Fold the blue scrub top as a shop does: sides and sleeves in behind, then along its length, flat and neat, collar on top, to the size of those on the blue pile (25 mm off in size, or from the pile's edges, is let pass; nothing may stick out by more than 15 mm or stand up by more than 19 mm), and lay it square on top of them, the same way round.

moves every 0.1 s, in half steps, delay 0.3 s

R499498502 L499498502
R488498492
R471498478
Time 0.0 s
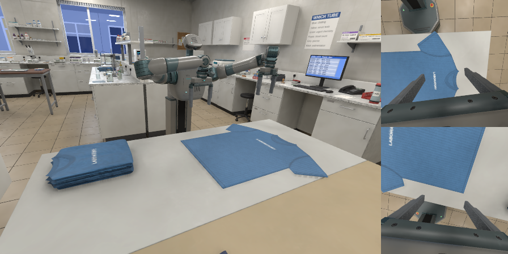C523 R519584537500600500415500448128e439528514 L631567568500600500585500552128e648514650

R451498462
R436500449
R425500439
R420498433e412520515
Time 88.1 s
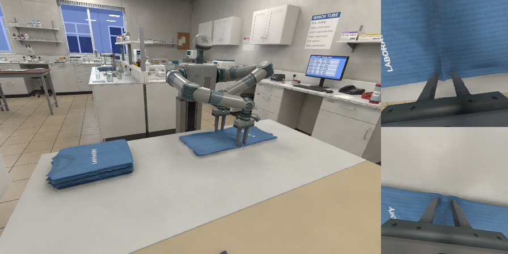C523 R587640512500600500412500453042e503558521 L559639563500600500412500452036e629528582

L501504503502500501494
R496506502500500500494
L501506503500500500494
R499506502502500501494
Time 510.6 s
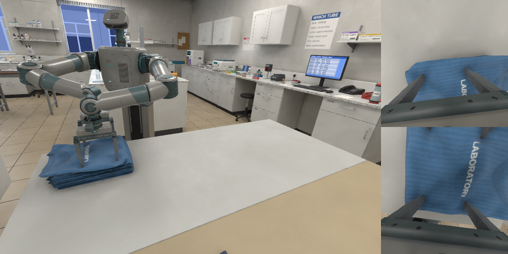C523 R384623471500600500410500457128e303537490 L405623426500600500410500457127e476542473

R502500511 L501500513
R502500511 L502500511
R502500511 L502500511
R501500513 L502500511
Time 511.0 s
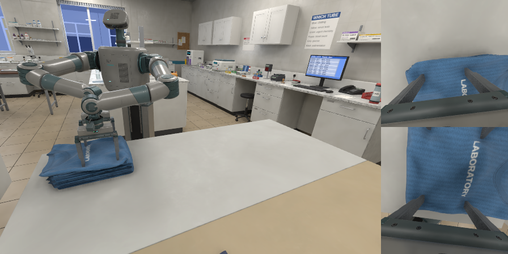C523 R384623472500600500410500457128e303537490 L406623427500600500410500457127e477543473

R502500511 L500500510
hold
hold
hold
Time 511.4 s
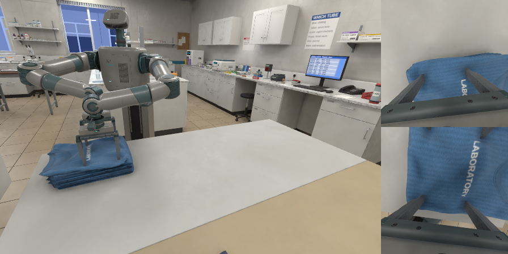C523 R385623473500600500410500457128e303537490 L406623428500600500410500457127e478543473

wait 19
L499500504
hold
R498500503 L500500507500498500500
R497500505
R496500507500498500500 L500498507
L500500507500498500500
R496500507500496500500 L500500507500496500500
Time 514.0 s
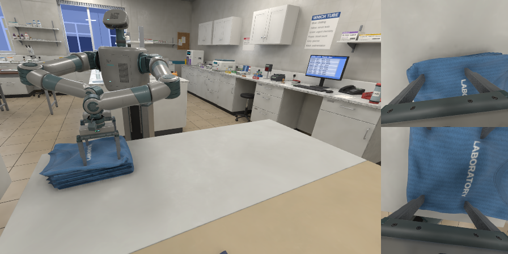C523 R385623474500600500410500457128e303537490 L406623429500600500410500457127e478543473

L500500507
R496500507 L500498507
L500500507502498501500
hold
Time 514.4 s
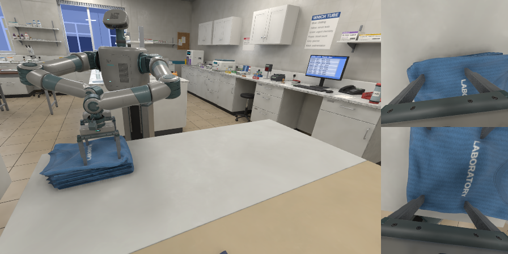C523 R384623474500600500410500456128e303537490 L406623430500600500410500455127e478543474

hold
hold
hold
hold
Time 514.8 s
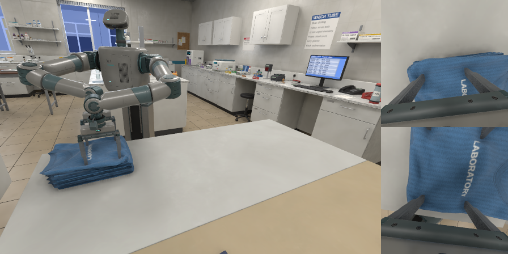C523 R384623475500600500411500455128e303537490 L407623430500600500411500455127e479543474

R498488503 L499488504
R498476503 L499476504
R498460503 L498462503500502500500
R499452502500502500500 L498452503
R499444502 L496444502500504500500
R497442501499502497500 L497442501
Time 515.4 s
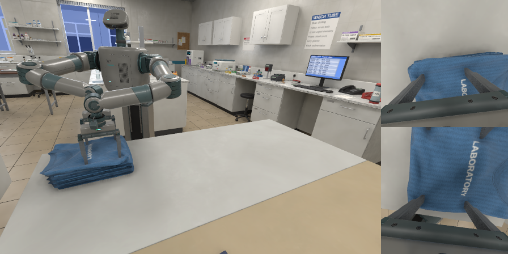C523 R384621475500600500411500455128e302535490 L407621430500600501411500455128e479542474

R495440497496502495500 L493440500504502501500
R494438491496502492500 L489440498508500498500
R488438485494500491500 L482438495510500500500
R487440479494500491500 L476440493511500498500
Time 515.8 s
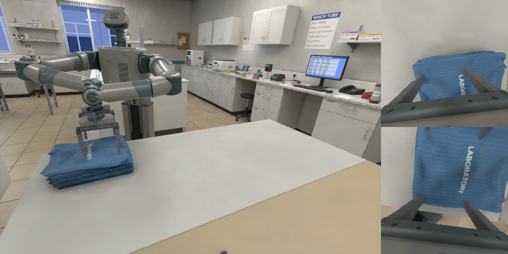C523 R384613475501600500410501456128e302531490 L407613430500600501410500456128e479538473

R484444474494500491500 L473444494510500500500
R483448472496500492500 L470446491510500500500
R481454470496500492500 L468452490510500500500
R481460470495500494500 L468456490508500498500
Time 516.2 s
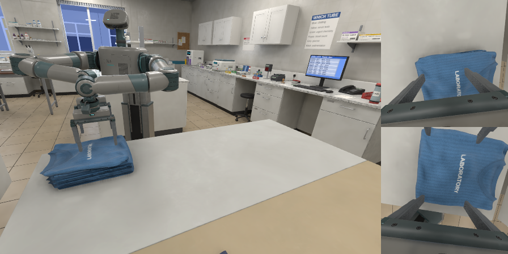C523 R382602471506600496410504456128e296525491 L403602429500600507410503456128e474533471

R483466472495500494500 L470464491507500500500
R484474477 L475472495506500499500
R490482486 L483482496
hold
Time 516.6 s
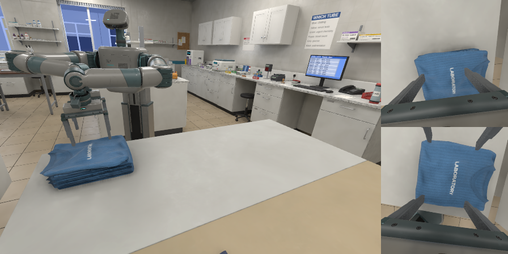C523 R379595466510599493410506456128e291522493 L398595427501599512410506456128e467529469

hold
R499498502
hold
hold
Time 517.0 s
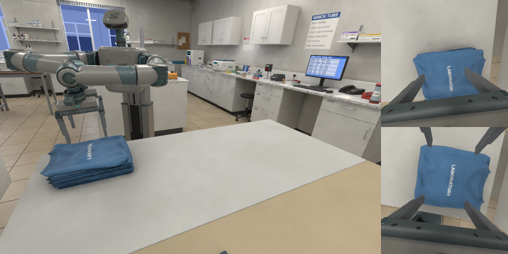C523 R378593464511599493410507456128e290521493 L396593426501599514410507457128e464528468

B502497500
B509487500
B519473500
R489500498499500497500 B526463500
B529458500
R493500500 B528460500
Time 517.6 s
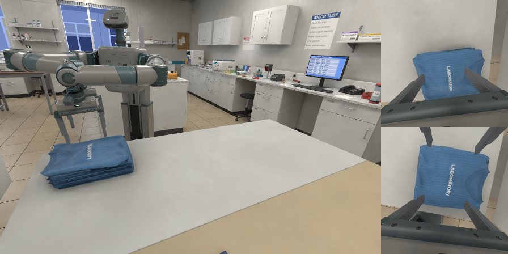C523 R376593463510599492410506456128e284521491 L394593425500599514410506456128e458528465

B523468500
B513481500
hold
hold
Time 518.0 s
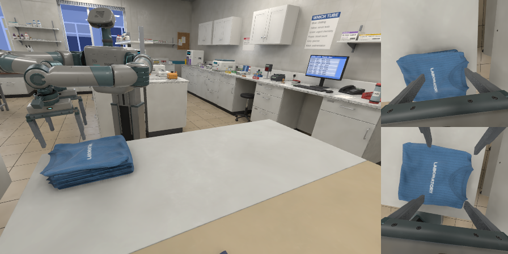C523 R354594453512599493410508456128e265521483 L372594415502599514410508457128e440528457

hold
hold
hold
hold
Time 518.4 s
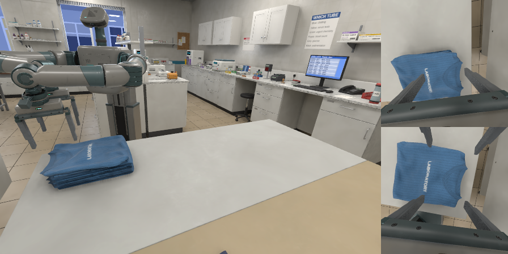C523 R353593453511599492410507456128e264521482 L371593415501599514410507456128e439528457

hold
hold
hold
hold
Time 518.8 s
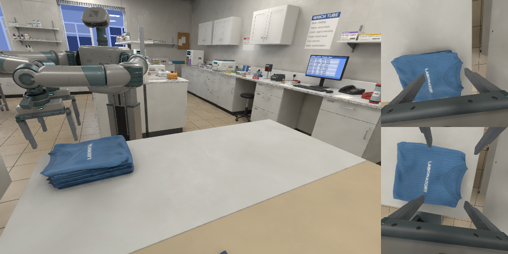C523 R352594452512599492410507456128e263521482 L370594414501599514410507457128e438528456

hold
hold
hold
R509500501500500500493 L505498503
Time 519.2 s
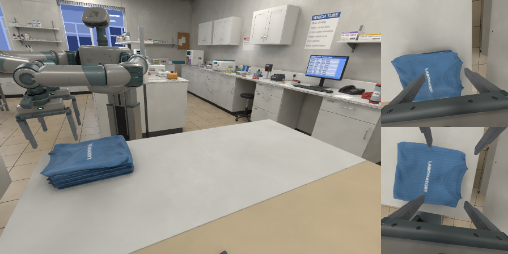C523 R352593452511599492410507456128e263521482 L371593415501599514410507457128e438528457

R518504498 L512498503
R529510496501500503493 L521498502
R536514493 L525498502501500503500
R542518495502500504493 L528498502
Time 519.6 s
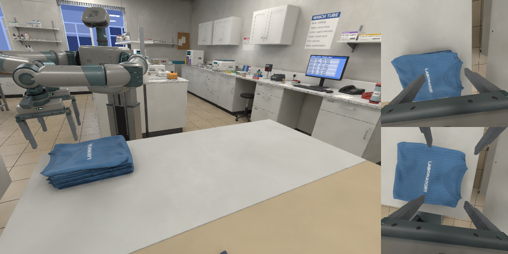C523 R353593452512599492410507456121e265521482 L371593415501599514410507457128e439528457

R546520493502500504500 L530496501502500504500
R549524492502500504493 L533496501
R549528492502500504500 L538496501
R547532491502502504493 L538498501502500501500
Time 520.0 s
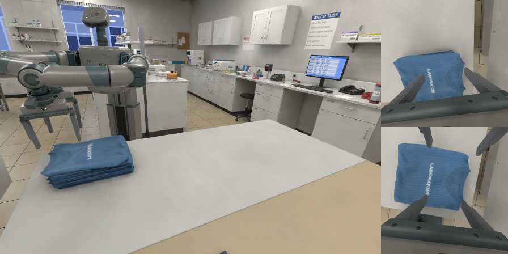C523 R359596451510599493410506456109e272523479 L375594414500599514410506457128e443529458

R546534490501502506500 L538498501501500503500
R544536492501500506493 L538498501502500504500
R542538492 L537498503
R536540493499500504493 L537496503
